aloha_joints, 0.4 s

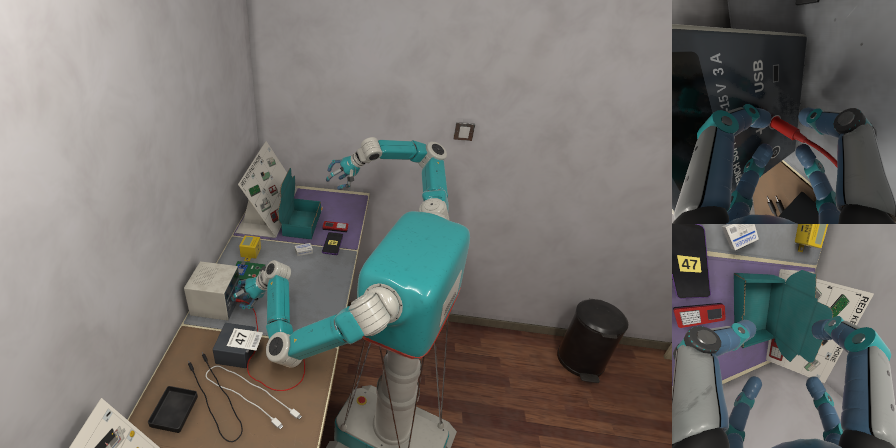R joints 78 89 -47 122 84 -74 74, 483 -314 330, 66 12 -74, 73 -33 60, 69, tips 0 -42 123, 41 0 123, 0 41 123, -41 0 123. L joints 44 27 -40 98 7 -95 114, 584 216 54, 66 27 -70, -19 -85 -50, 38, tips 0 27 123, 25 0 122, 0 -25 123, -25 0 122. Torso joints 458. Base. Camera -324 1164 1319, 38 -71 -59, -87 -49 2
[0.773, 0.477, -0.695, 1.716, 0.115, -1.659, 1.985, 0.30, 0.000, 0.027, 0.123, 0.025, 0.000, 0.122, 0.000, -0.025, 0.123, -0.025, 0.000, 0.122, 1.365, 1.550, -0.819, 2.128, 1.470, -1.293, 1.290, 0.55, 0.000, -0.042, 0.123, 0.041, 0.000, 0.123, 0.000, 0.041, 0.123, -0.041, 0.000, 0.123, 0.458, 0.000, 0.000, 0.000]

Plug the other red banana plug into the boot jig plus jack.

[0.769, 0.475, -0.692, 1.770, 0.111, -1.711, 1.989, 0.35, 0.000, 0.029, 0.123, 0.028, 0.000, 0.123, 0.000, -0.028, 0.123, -0.029, 0.000, 0.123, 1.365, 1.550, -0.819, 2.128, 1.469, -1.293, 1.290, 0.55, 0.000, -0.042, 0.123, 0.042, 0.000, 0.123, 0.000, 0.042, 0.123, -0.041, 0.000, 0.123, 0.458, 0.000, 0.000, 0.000]
